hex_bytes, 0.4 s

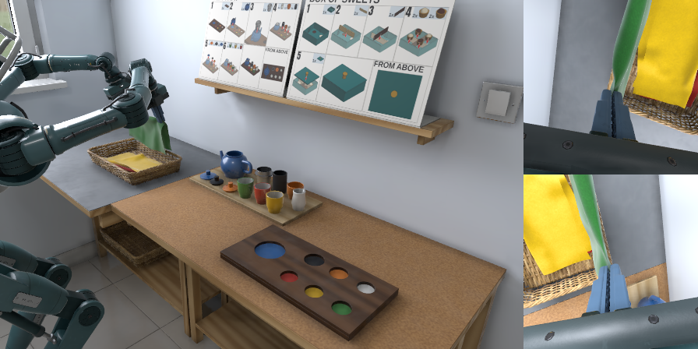R -375 424 1493, 17 93 31, 66 -35 67, 2. L -529 427 1640, 31 94 18, -64 34 -68, 2. Base. Camera 631, 0 40 92, 100 -1 0

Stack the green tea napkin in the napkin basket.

7E37E0949800800800FFF7DE829944800800800FFF800800800
